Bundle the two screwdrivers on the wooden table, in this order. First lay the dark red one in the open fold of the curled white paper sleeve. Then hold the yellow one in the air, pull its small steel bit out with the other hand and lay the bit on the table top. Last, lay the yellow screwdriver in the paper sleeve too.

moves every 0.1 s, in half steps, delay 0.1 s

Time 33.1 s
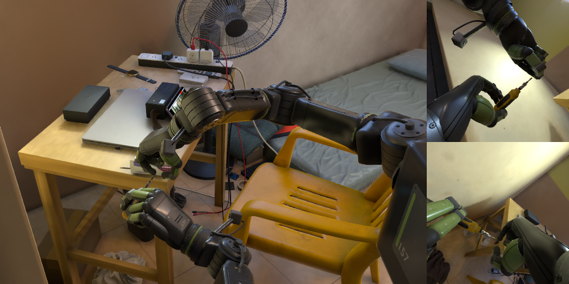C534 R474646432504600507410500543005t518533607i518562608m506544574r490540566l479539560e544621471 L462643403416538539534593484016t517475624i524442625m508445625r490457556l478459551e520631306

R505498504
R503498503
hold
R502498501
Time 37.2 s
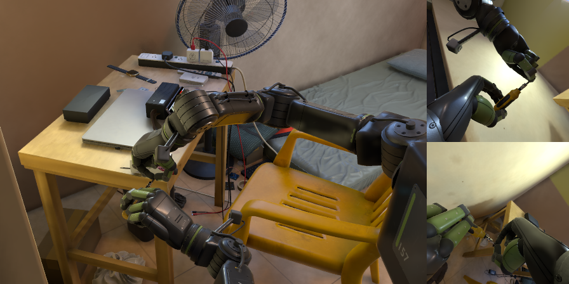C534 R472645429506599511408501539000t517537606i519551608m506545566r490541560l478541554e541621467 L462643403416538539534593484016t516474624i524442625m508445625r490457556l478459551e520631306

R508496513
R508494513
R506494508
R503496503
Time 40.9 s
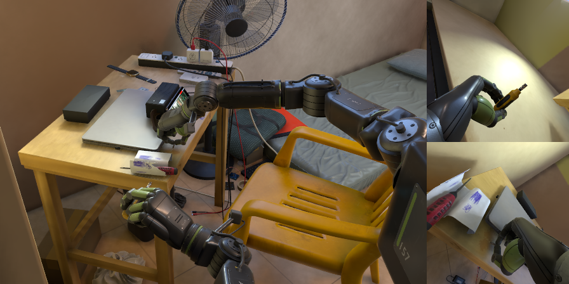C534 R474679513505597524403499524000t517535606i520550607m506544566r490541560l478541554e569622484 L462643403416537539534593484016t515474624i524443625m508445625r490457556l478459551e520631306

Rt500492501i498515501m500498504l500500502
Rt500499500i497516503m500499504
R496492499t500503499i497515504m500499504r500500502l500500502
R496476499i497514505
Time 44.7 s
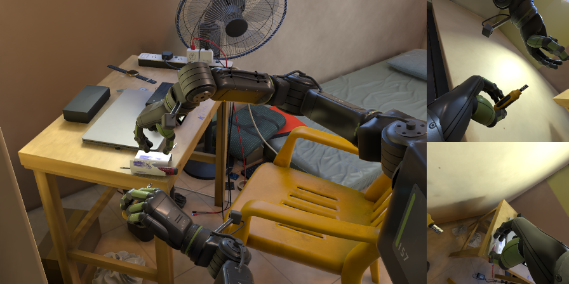C534 R470640450505599516406499534032t515524624i524571625m506572625r490540565l479539559e552617477 L462643403416538539534593484016t515474624i526443626m508444625r490457556l478459551e520631306

R498460402496504499500i500501500
R495462403497504501500
R495466403497504501500e444478447 Lt505466487i496512495m497517491
R489480408498504499500e453468452
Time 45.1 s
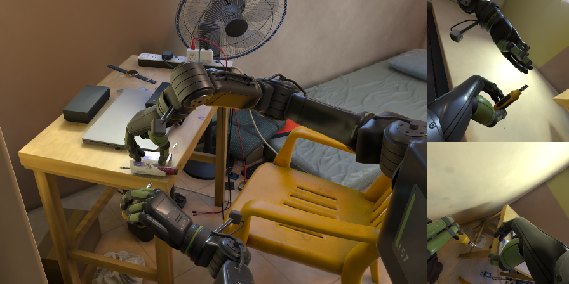C534 R469632429505599513407500537038t515520624i524573625m506573625r490540566l479539560e539615467 L462643403416538539534593484016t515474624i526443626m508444625r490457556l478459551e520631306

R485496414e461464455 Li496513495m499514493e499500502
R484508435e472480465 Lt506466487i497514494m503508496
R489508458499500502500
R494504479 Lt505467487m499514493
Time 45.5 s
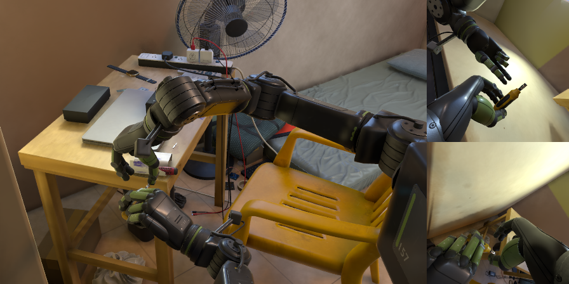C534 R466632414506599512408501539038t515520624i524573625m506573625r490540566l479539560e530609457 L462643403416537539534593484016t516473624i525442626m506443626r490457556l478459551e520631306

Lt505468488m499516492
hold
R503498499
R501502498
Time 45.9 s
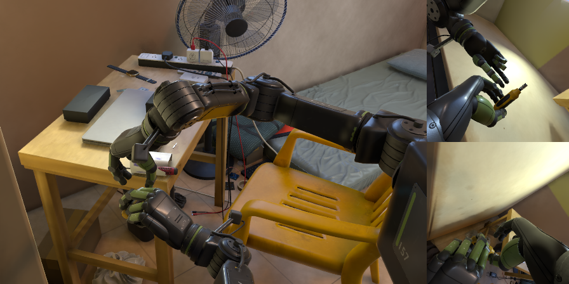C534 R465633412505599512408500539038t515520624i524573625m506573625r490540566l479539560e529609455 L462643403416538539534593484016t516473624i526442625m507443626r490457556l478459551e520631306

R500516500 Li495515494m498517491
R500530500
R499536502
R501534503 Li496516493m495518490
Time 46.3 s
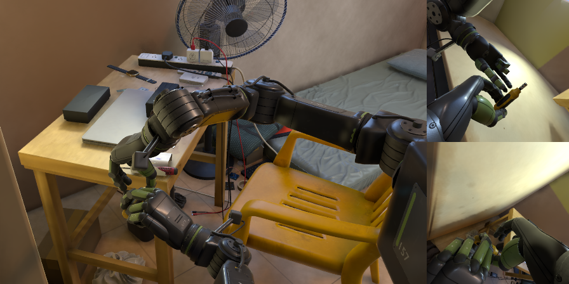C534 R465638412505599512408500538038t515520624i524573625m506573625r490540566l479539560e529611455 L462643403416538539534593484016t517473624i525441626m510444626r490457556l478459551e520631306

R504530501
R504524501
hold
R503502499
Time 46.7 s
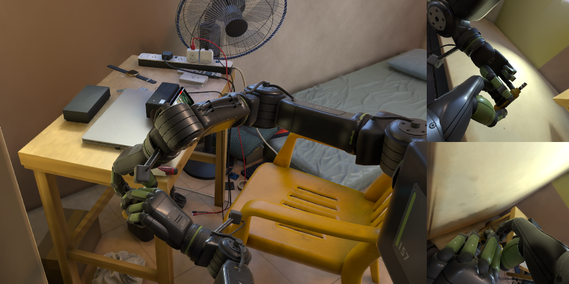C534 R465644413505599512408500538038t515520624i524573625m506573625r490540566l479539560e530614457 L462643403416538539534593484015t517474624i524442625m510444625r490457556l478459551e520631306

hold
hold
R501494498t500505500i500495500m500495500
R501490498
Rt500505500i500495500m500495500
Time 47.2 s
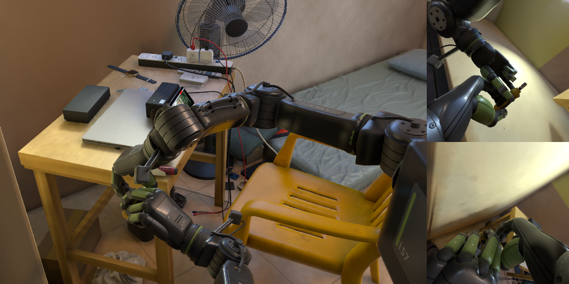C534 R465644413505599512408500538033t515523624i524571625m506570625r490540566l479539560e530615457 L462643403416537539534593484015t517474624i524442625m510444625r490457556l478459551e520631306

Rt500504500i500495500m500495500
Rt500504500i500495500m500495500
Rt500504500i500495500m500495500
Rt500504500i500495500m500495500
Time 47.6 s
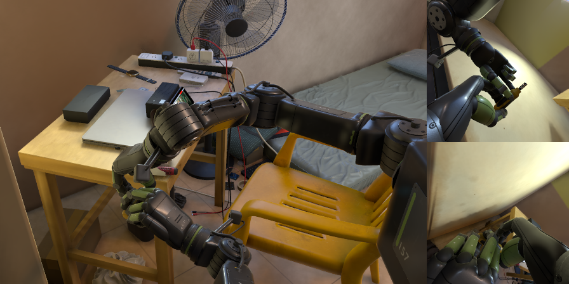C534 R465643413505599512408500538022t515527624i524564625m506564625r490540566l479539560e530614457 L462643403416538539534593484015t517474624i524442625m510444625r490457556l478459551e520631306

Rt500499500i500495500m500495500
Ri500495500m501500500
Rt501513496i499495498m500495497r500500499l500500499
Rt502526491i498491496m500491495r500500497l501500497 Lt502467487i497514494
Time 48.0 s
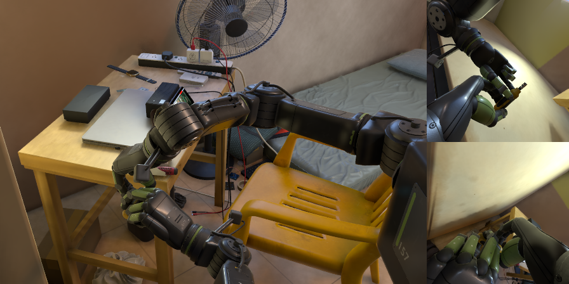C534 R465643413505599512408500539019t515527625i524560626m506561626r490540566l479539560e530614457 L462643403416538539534593484015t517474624i524442625m510444625r490457556l478459551e520631306

Rt503534486i497486494m499486493
Rt503532487r500500497l501500497
Rm499485493r500500497l501500497
Rr500500497
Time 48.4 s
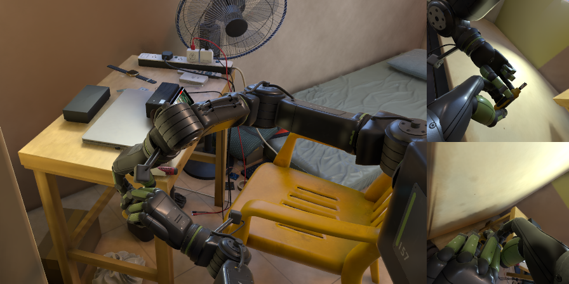C534 R465643413505599512408500538015t515530624i523560625m506560625r490540563l479539556e530614457 L462643403416537539534593484015t517474624i525442625m510444625r490457556l478459551e520631306

Rr500500497l500500498
Ri498485494r500500497l500500498 Lt501475492i498511496m496515492
Lt500491498i499504499m498505498
Rr500501498l500501498 Lt500501500i500499500m500499500
Lt500503500i500497500m500497500
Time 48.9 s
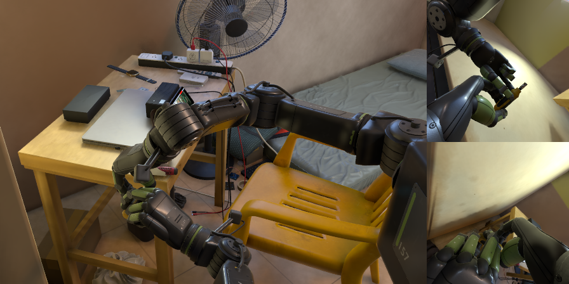C534 R465644413505599512408500538015t515530624i524560625m507560625r491540558l479539553e530614457 L462643403416537539534593484017t517475624i525441625m510444626r490457556l478459551e520631306

Lt500504500i500495500m501495500
Rt504531487r499501499l500501499 Lt499511500i501485500m501482499r500501502l500500503
Lt498508499i500483499m498482499r500502506l500501503
Lt498501500i499485499m497488500r500501504l501502506
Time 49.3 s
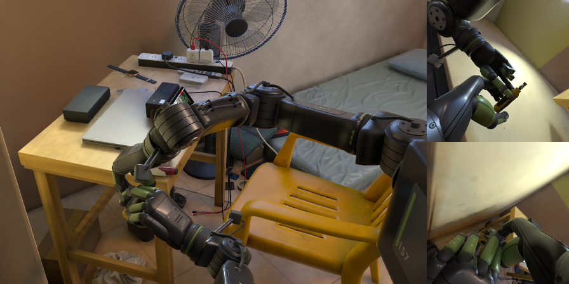C534 R465643413505599512408500538015t515530624i524560625m507560625r490541557l478541551e530614457 L462643403416538539534593484036t517483625i525431626m510432625r490458558l478459552e520631306

Rr500502499l500501500 Li497490499m497497500l500501504
Lr500500502
Lt500498500i498498500m499501500l500500502
Li499501500r500500502
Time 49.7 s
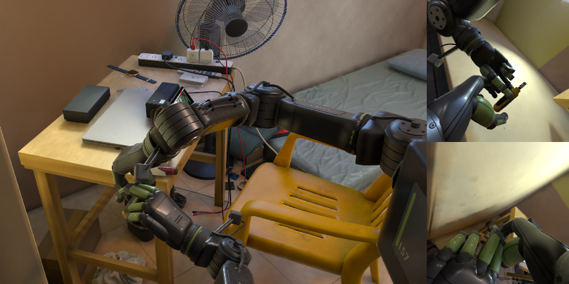C534 R465643413505599512408500538015t515530624i524560625m507560625r490543556l478542551e530614457 L462643403416537539534593484045t515482625i523419624m507425625r490459562l478460557e520631306

Li500502500r500500502
Li500503500r500500502l501500501
Li500503501r500500502
Li501503501
Li501503501r500501501l500501501
R504496501 L503496497i501502500r500501501
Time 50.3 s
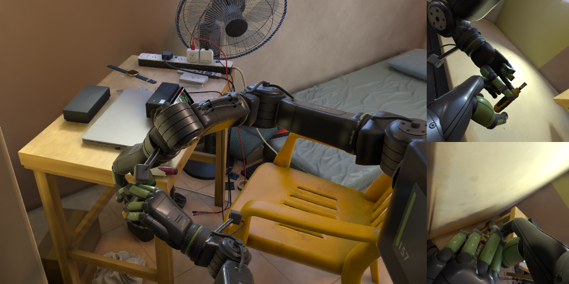C534 R465643413505599512408500538015t515530624i524560625m507560625r490543556l478542551e530614457 L462643403416537540534593484041t515481624i522424625m507425625r490459565l479460559e520631306

R511494523500502500500 L517490487i501502500
R518492546498506499500 L530484474i501501500
R516494565496516499500 L538478464
R508498570494526500500e528496531 L540474459
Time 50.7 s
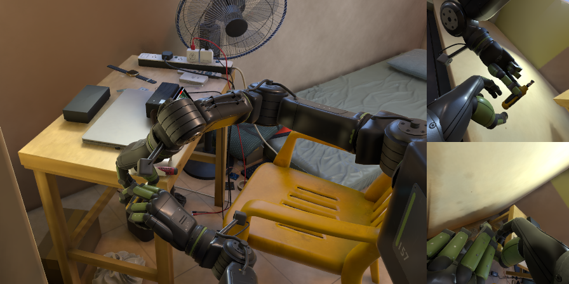C534 R467643418506599511408501540015t515530624i524560625m507560625r490543556l478542551e533614460 L465641401416537540534593484040t515481624i524426626m507425625r490460566l478461560e520631303

R499504565492532499500e520498522 L533474454
R493506557492534499500e513502513 L527476452
R493508552492536499500e506504506 L520480460
R493506551492536499500e506500506 L514482471
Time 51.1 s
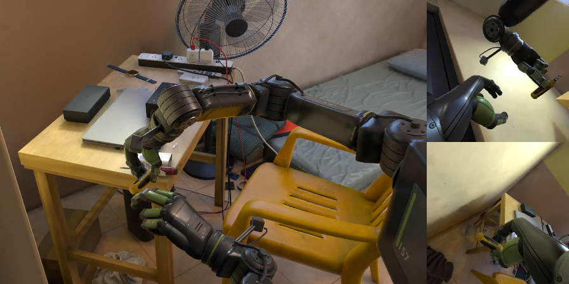C534 R467644432508600504419504559015t515530624i524560625m507560625r490543556l478542551e538615465 L472637392416538539534593484040t515481624i524426626m507425625r490460566l478461560e520629293

R493508551492534499500 L508492484
R493506552492534499500
R493508552492536499500
R493508551492536499500t505531488
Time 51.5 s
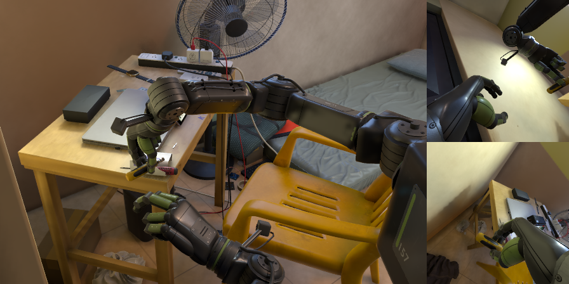C534 R465646443509600495438509578015t515530624i524560625m507560625r490543556l478542551e539615467 L474635388416537539534593484040t515481624i524426626m507425625r490460566l478461560e520628289

R493508551492536499500 L503498499
R493506551492536499500
R491506550492536499500
R491506550492534499500
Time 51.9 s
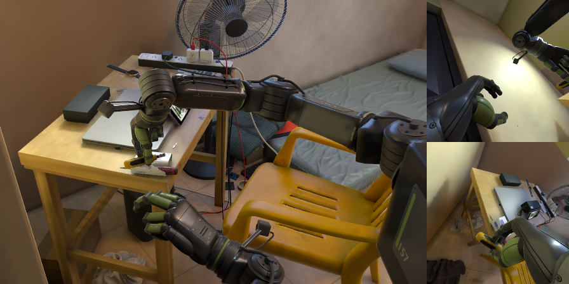C534 R463649454507599486461515591015t516530624i524560625m507560625r490543556l478542551e539616466 L473635388416537539534593484040t515481624i524426626m507425625r490460566l478461560e520628289

R493508551492534499500
R493506551491536501500
R493506551491536501500
R493508552492534499500
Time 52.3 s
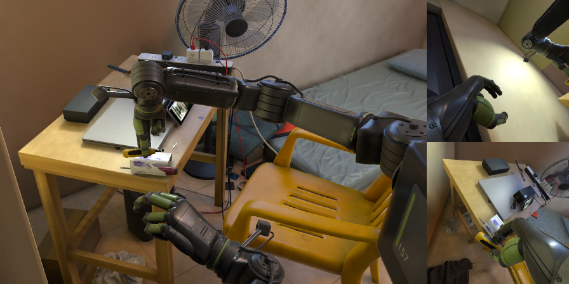C534 R461651465503598478486522597015t516530624i524560625m507560625r490543556l478542551e537616465 L474635388416537539534593484040t515481624i524426626m507425625r490460566l478461560e520628289

R496516556492532499500
R498522556494530500500
R502524549496520501500
R503522535
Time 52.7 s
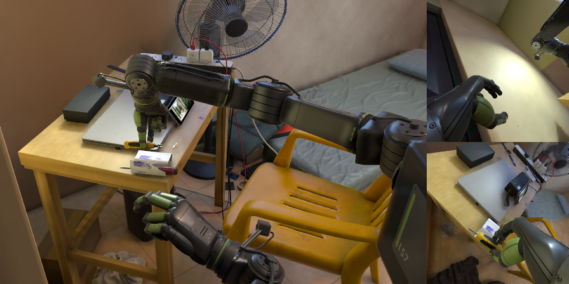C534 R460655478497596472510528595015t516530624i524560625m507560625r490543556l478542551e534615462 L474635388416537539534593484040t515481624i524426626m507425625r490460566l478461560e520628289

R504512518500502500500
hold
hold
hold
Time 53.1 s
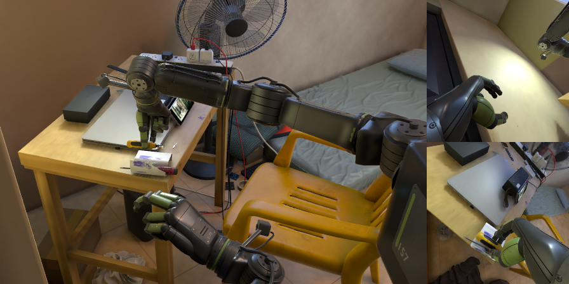C534 R460658483496596471513529595015t516530624i524560625m507560625r490543556l478542551e534616461 L474635388416537539534593484040t515481624i524426626m507425625r490460566l478461560e520628289

hold
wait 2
Rt503531487m498486493
hold
hold
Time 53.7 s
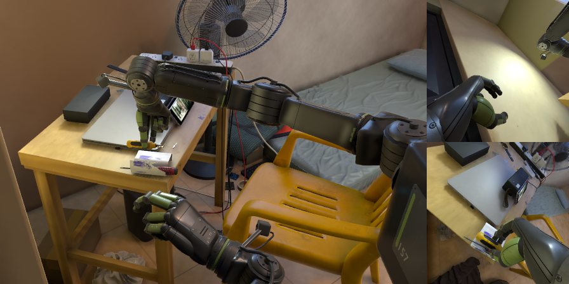C534 R460658482496596471513529595015t516530624i524560625m506560625r490543556l478542551e534616461 L473635388416537539534593484040t515481624i524426626m507425625r490460566l478461560e520628289

R503516497
R503536497e505510504
R503542497e503512503
R503536497e504516501
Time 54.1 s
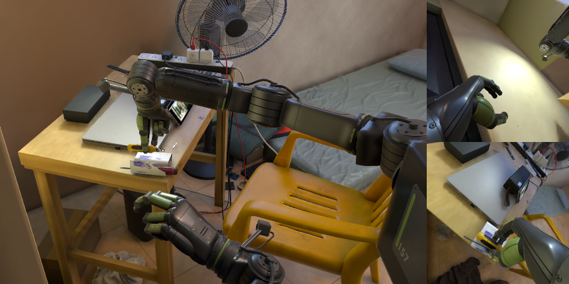C534 R460662482496596471513529595015t516530624i524560625m505560625r490543556l478542551e535617462 L474635388416537539534593484040t515481624i524426626m507425625r490460566l478461560e520628289

R501530496
R503524499
R501520498t502530487m501487494
R503518499t503532486i497483494m500484493
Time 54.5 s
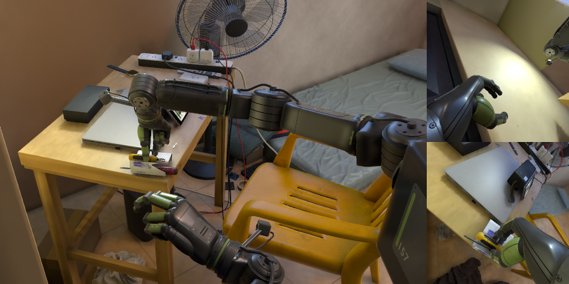C534 R460670482496596471513529595015t516530624i524560625m505560625r490543556l478542551e535620462 L474635388416537539534593484040t515481624i524426626m507425625r490460566l478461560e520628289

hold
R503500499
hold
hold
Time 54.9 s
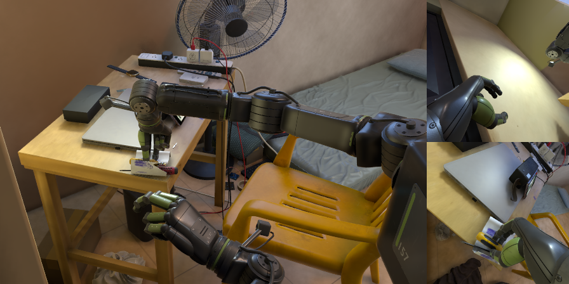C534 R460672482496596471513529595015t516530624i524560626m504560625r490543556l478542551e535621462 L474635388416537539534593484040t515481624i524426626m507425625r490460566l478461560e520627289

Rt503530488i498485494m501486493
Rt501517495i499493497m501494497r500498503l500500502
Rt500502499i500503499m501503499r500499505l501497505
Rt500497500i500506500m500506500r500498506l501496506
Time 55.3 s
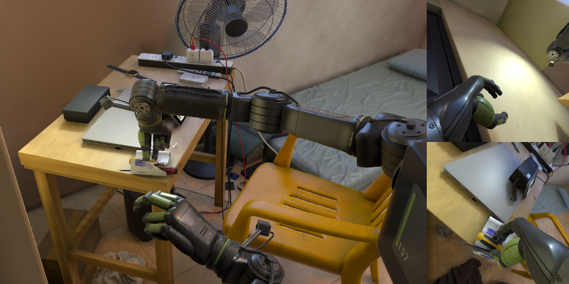C534 R460673482496596471513529595016t515530624i524561625m506561625r490542558l478542552e535621462 L473635388416537539534593484040t515481624i524426626m507425625r490460566l478461560e520627289

Rt499496500i500506500m501506500l501498506
Ri500504500m501505500r500500502
Ri500501500m500502500r500500502
Rm500499500r500500502
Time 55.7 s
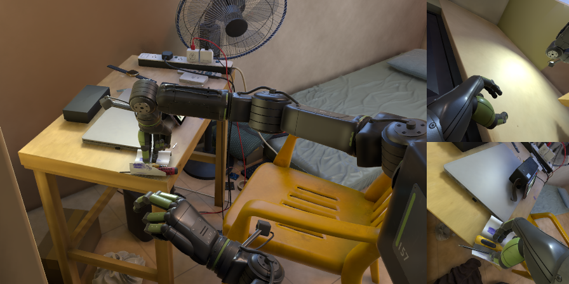C534 R460672482496596471513529595026t515527624i524568625m507568625r490541563l479539559e535621462 L474635388416537539534593484040t515481624i524426626m507425625r490460566l478461560e520627289

Rm500499500r500500502
Rr500500502
hold
Rt500501500
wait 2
R503488499
R502480501
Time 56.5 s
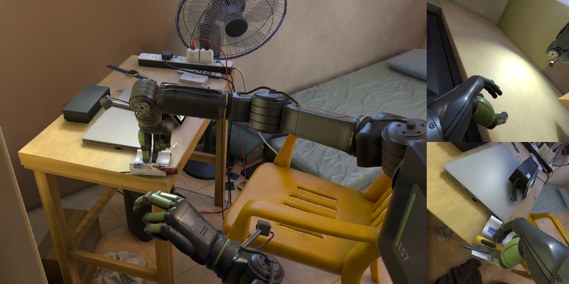C534 R460672482496596471513529595025t515527624i524567625m507567625r490540566l479539559e535621462 L474635388416537539534593484040t515481624i524426626m507425625r490460566l478461560e520627289

R502476501
R504474501
R503460503
R505444504
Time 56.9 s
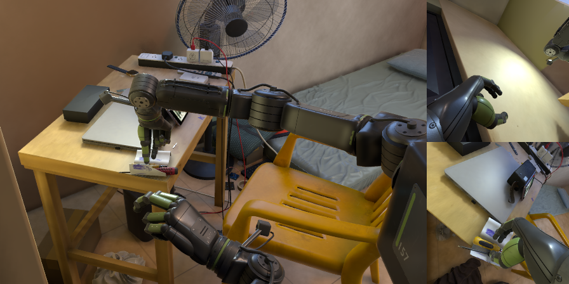C534 R460668483496596471513529595025t515527624i524567625m507567625r490540566l479539559e535620462 L474635388416537539534593484040t515481624i524426626m507425625r490460566l478461560e520627289

R522432493500490500500
R541432480498480499500
R558450465496470501500
R567470453496464501500
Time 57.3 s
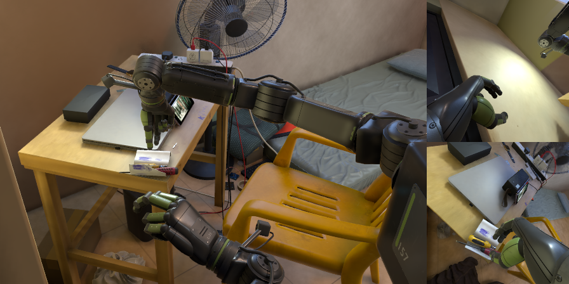C534 R464656481498596471506530595025t515527624i524567625m507567625r490540566l479539559e539616467 L473635388416537539534593484040t515481624i524426626m507425625r490460566l478461560e520627289

R571482448496462499500
R566484451494464498500e557494538
R552486461494472498500e543490528
R535490472496480499500e528496516
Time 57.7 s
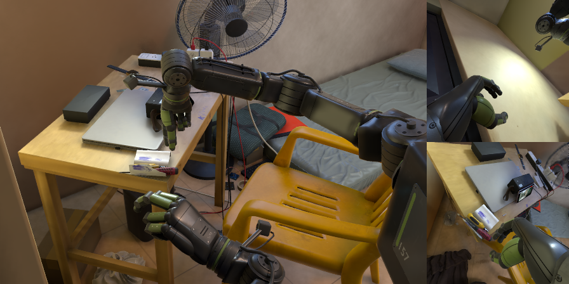C534 R478651471506595468481532593025t515527624i524567625m507567625r490540566l479539559e553616477 L474635388416537540534593484040t515481624i524426626m507425625r490460566l478461560e520628289

R518496485
R506498494498496499500
hold
hold
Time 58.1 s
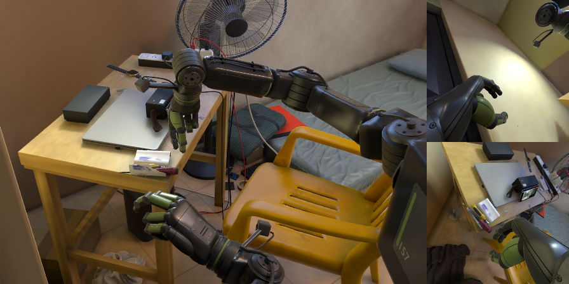C534 R483650468510594467473534590025t515527624i524567625m507567625r490540566l479539559e557616479 L473635388416537539534593484040t515481624i524426626m507425625r490460566l478461560e520627289

hold
hold
hold
hold
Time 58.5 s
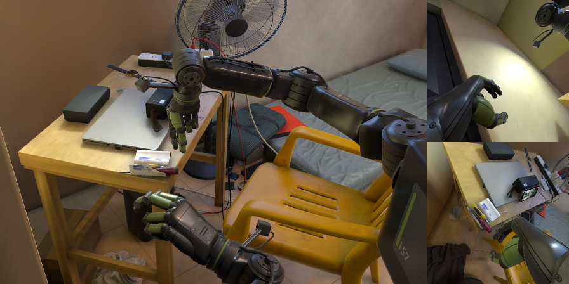C534 R483650468510594467473534590025t515527624i524567625m507567625r490540566l479539559e557616479 L474635388416537539534593484040t515481624i524426626m507425625r490460566l478461560e520627289

hold
hold
hold
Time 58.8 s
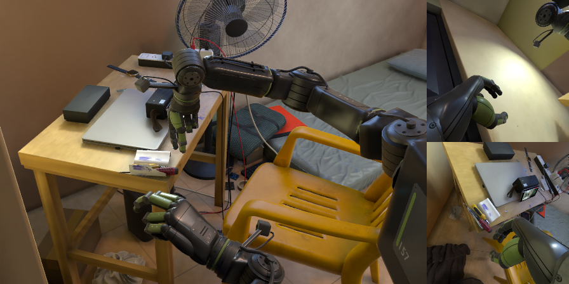C534 R483650468510594467473534590025t515527624i524567625m507567625r490540566l479539559e557616479 L474635388416537539534593484040t515481624i524426626m507425625r490460566l478461560e520627289

hold
hold
hold
hold
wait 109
done
